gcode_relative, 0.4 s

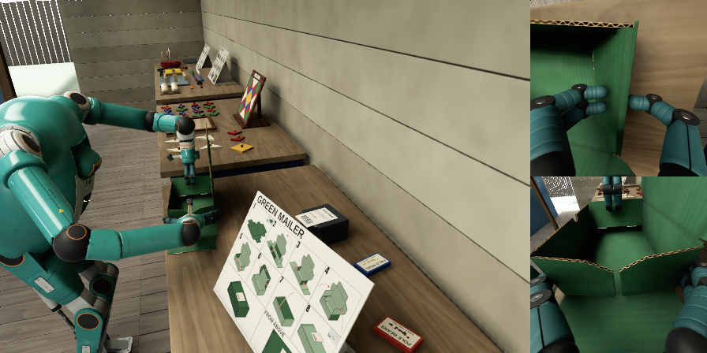R 494 -107 812, -2 95 -31, 100 2 0, 126, tips 0 -93 133, 12 91 135, -12 89 137. L 481 117 831, 0 -15 -99, -4 99 -15, 25, tips 0 20 126, 12 -21 127, -12 -22 127. Base. Camera 624 -1299 1500, 10 90 -42, 99 -12 -3

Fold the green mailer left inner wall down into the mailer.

T2 G91 G1 X0.3 Y4.7 Z-19.5 A8.3 B0.3 C-0.1 S11.2
T2 M100 (thumb) 0.0 -5.0 -0.6
T2 M100 (index) 0.0 4.7 0.7
T2 M100 (middle) 0.0 5.7 -0.1
